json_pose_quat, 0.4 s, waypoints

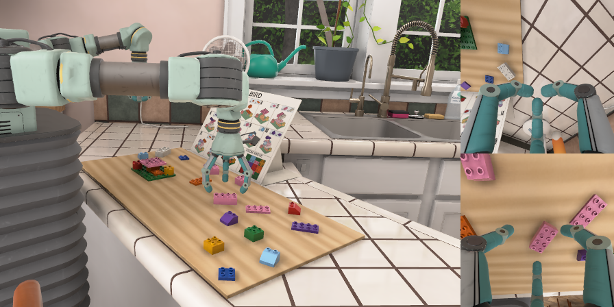R 538 -257 57, 0 0 -100, -64 -77 0, 86, tips 0 -51 147, 44 26 147, -44 25 147. L 602 319 194, 0 0 -100, -47 88 0, 14, tips 0 15 133, 13 -8 133, -13 -7 132. Base. Camera -137 -999 442, 65 70 -28, 74 -67 5
{"right": {"position": [0.538, -0.257, 0.057], "rotation": [0.000, 0.941, -0.339, -0.001], "gripper": 0.086, "thumb": [0.000, -0.051, 0.147], "index": [0.044, 0.026, 0.147], "middle": [-0.044, 0.025, 0.147]}, "left": {"position": [0.602, 0.319, 0.194], "rotation": [0.002, 0.240, -0.971, 0.001], "gripper": 0.014, "thumb": [0.000, 0.015, 0.133], "index": [0.013, -0.008, 0.133], "middle": [-0.013, -0.007, 0.132]}, "base": [0.000, 0.000, 0.000]}

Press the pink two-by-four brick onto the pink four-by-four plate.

{"right": {"position": [0.537, -0.255, 0.042], "index": [0.044, 0.025, 0.147]}, "left": {"rotation": [0.002, 0.240, -0.971, 0.002], "gripper": 0.015, "thumb": [0.000, 0.016, 0.133], "middle": [-0.014, -0.008, 0.133]}}
